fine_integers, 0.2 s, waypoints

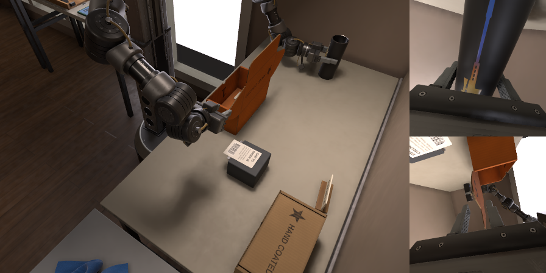R 529 -372 240, 3 91 -42, -100 3 1, 34. L 715 345 110, 98 19 0, -19 98 0, 74. Base. Camera 840 -955 884, -35 54 -76, 83 55 1
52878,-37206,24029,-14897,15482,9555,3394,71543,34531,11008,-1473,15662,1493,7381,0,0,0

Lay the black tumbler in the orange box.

52838,-37231,24037,-14896,15480,9552,3394,71557,34519,11289,-1481,15638,1510,6781,-3,-1,0
